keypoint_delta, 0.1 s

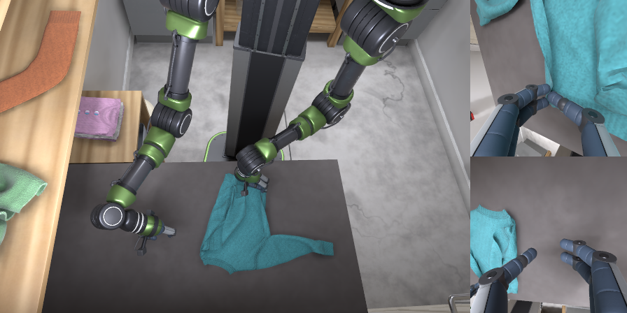R -168 1066 203, 21 98 -1, -98 21 7, 36, tips 0 -27 146, 12 26 147, -12 26 147. L 179 1148 401, 54 83 -14, -80 56 21, 0, tips 0 7 143, 12 -6 145, -12 -5 145. Base. Camera 1186, 6 91 42, 100 -7 0

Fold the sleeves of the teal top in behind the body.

R500500500504499500495501500t500500500i500500500m500500500 L484516506518487492516484492t500495498i500506498m500504499
